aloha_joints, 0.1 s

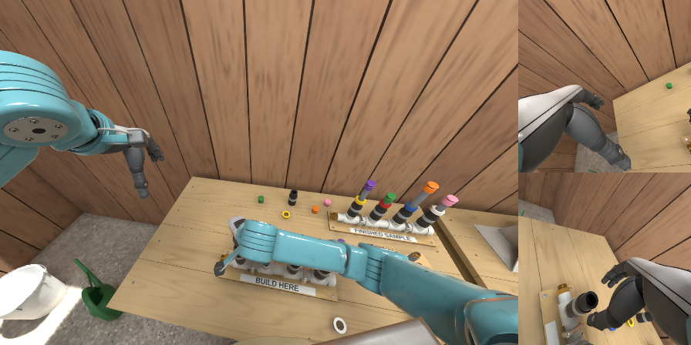R joints 35 16 -67 118 5 -94 57, 374 2 180, -1 0 -100, 97 24 0, 64, tips 12 9 124, 22 86 125, 3 90 125. L joints 79 41 -51 127 59 -109 67, 440 173 439, 0 0 -100, -100 0 0, 96, tips 15 12 123, 21 -106 124, 4 -106 125. Torso joints 399. Base. Camera 122 -14 701, 72 -13 -68, -17 -98 0
[1.374, 0.723, -0.899, 2.209, 1.027, -1.910, 1.163, 1.00, 0.015, 0.012, 0.123, 0.021, -0.106, 0.124, 0.004, -0.106, 0.125, 0.615, 0.274, -1.162, 2.054, 0.095, -1.633, 0.996, 0.67, 0.012, 0.009, 0.124, 0.022, 0.086, 0.125, 0.003, 0.090, 0.125, 0.399, 0.000, 0.000, 0.000]

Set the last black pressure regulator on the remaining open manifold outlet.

[1.376, 0.722, -0.898, 2.209, 1.028, -1.912, 1.164, 1.00, 0.015, 0.012, 0.123, 0.021, -0.106, 0.124, 0.004, -0.106, 0.125, 0.651, 0.355, -1.107, 2.047, 0.181, -1.575, 0.961, 0.69, 0.014, 0.007, 0.124, 0.021, 0.087, 0.125, 0.004, 0.088, 0.125, 0.399, 0.000, 0.000, 0.000]
